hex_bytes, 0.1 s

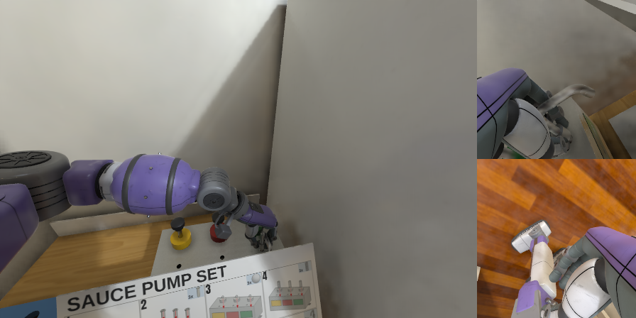R 187 859 -250, -28 50 82, -24 79 -57, 30, tips 15 25 124, 21 69 125, 4 69 126, -12 70 122. L 61 396 284, 3 100 1, -97 3 -25, 7, tips 15 -35 124, 24 -59 125, 6 -56 125, -10 -43 55. Base. Camera 1331, 0 45 89, 100 0 0

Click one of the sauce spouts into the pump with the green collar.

800800800800800800B108008008008008008008008008008008008008018027E2800800800FFF800800800800800800800800800800800800800800800
